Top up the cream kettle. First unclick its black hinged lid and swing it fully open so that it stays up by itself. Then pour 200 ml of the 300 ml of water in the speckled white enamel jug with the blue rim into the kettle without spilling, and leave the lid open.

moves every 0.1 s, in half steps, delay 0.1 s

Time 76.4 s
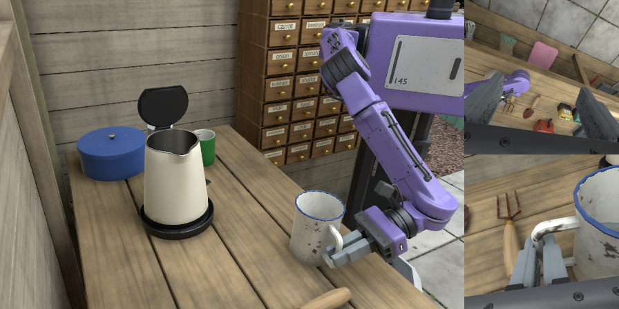C529 R548622377412541476474500597011e563551449 L649536414481597484563500422094e738506439

R500478500
R495458493
R486442488502502502500
R468428484504504502500
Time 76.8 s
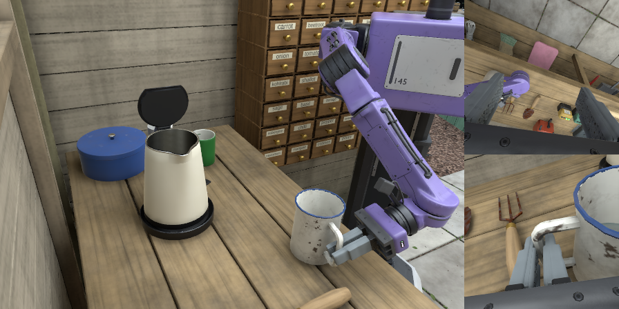C529 R548618377412541476474502597011e562547450 L649536413481597484563500422094e738506439

R448422484502508502500
R428418484500508500500
R414418488496510500500
R406418491492510499500
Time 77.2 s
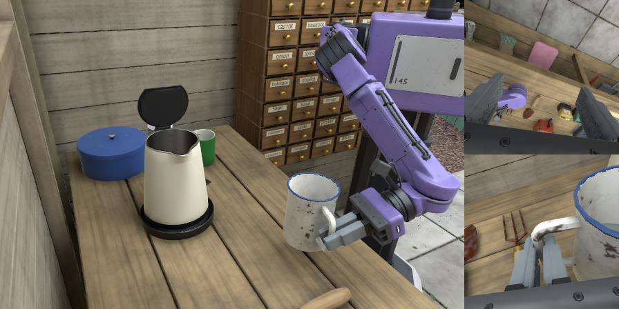C529 R539605374411541480478502598011e556540452 L649536413481597484563500422094e738506439

R403420493490510499500
R403420495486508500500
R403422497484508500500
R401424500482510498500
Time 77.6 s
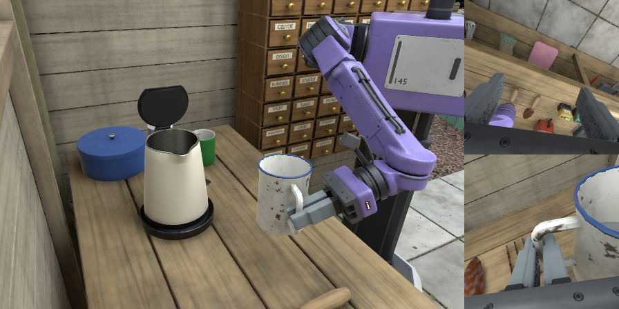C529 R521592372411541481484510598011e547534456 L649536414481597484563500422094e738506439

R400426504480510498500
R398426508478510499500
R398426510476508499500
R399426514474508499500
